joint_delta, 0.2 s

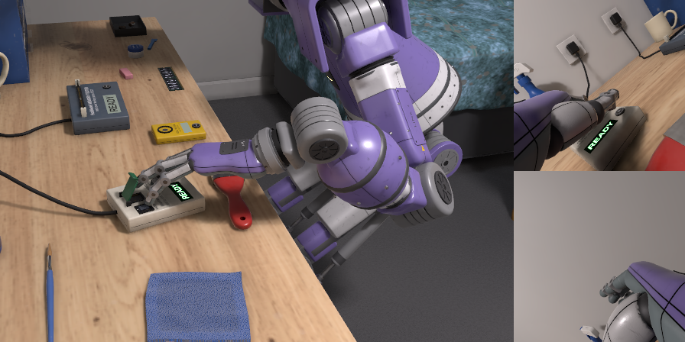R joints 128 18 -34 127 -125 88 -57, 426 82 418, 13 95 -27, 99 -10 13, 96, tips 15 -12 123, 21 106 124, 4 106 125, -13 107 122. L joints 20 34 50 130 77 -76 -22, 420 372 14, 38 -14 -92, -86 31 -40, 18, tips 68 -88 86, 29 -109 120, 7 -135 119, -18 -109 121. Torso joints 244. Camera 591 1146 533, -28 -82 -50, -95 31 3

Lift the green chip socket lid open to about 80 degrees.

L508519497495500493515499t500500500i500501500m500500500r500500500
